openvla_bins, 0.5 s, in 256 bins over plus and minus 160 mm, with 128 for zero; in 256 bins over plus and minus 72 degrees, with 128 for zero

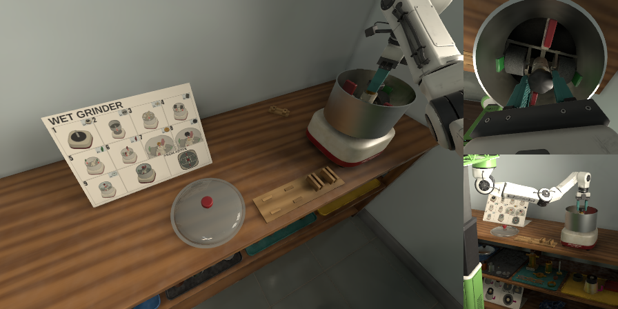R 468 -228 634, 0 66 76, 66 -57 49, 46. Base. Camera 1401, 0 -66 -75

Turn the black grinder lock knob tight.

128 128 128 128 142 144 151 128 128 128
